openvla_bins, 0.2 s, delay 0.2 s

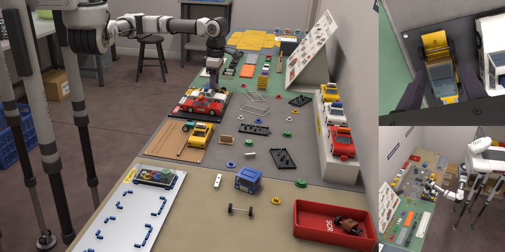R 96 -154 1303, -1 88 48, -26 46 -85, 51. Base. Camera 1322, 1 -88 -47

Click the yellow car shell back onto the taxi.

125 121 106 128 112 119 144 128 128 128
